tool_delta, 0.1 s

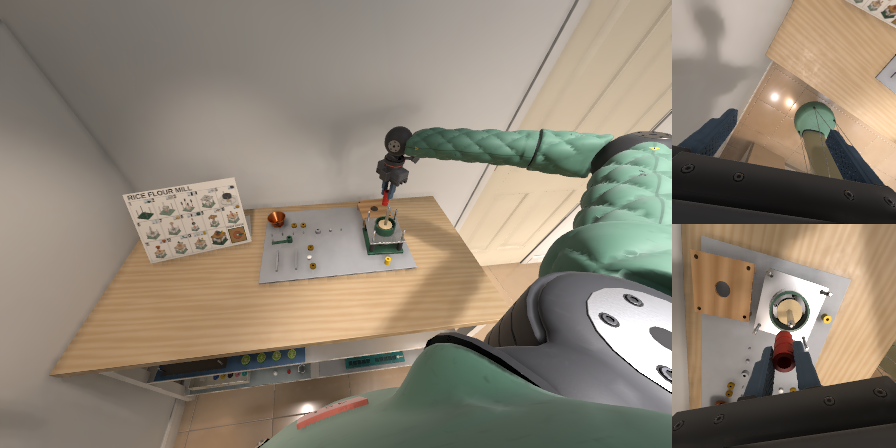R 199 525 692, -1 100 0, 56 1 -83, 23. L -731 177 147, 0 100 0, 90 0 44, 110. Base. Head -26 45. Camera 810, 0 71 71, 100 0 0

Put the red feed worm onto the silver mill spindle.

R513514502499501500477 L500500500500500500500 B500500500
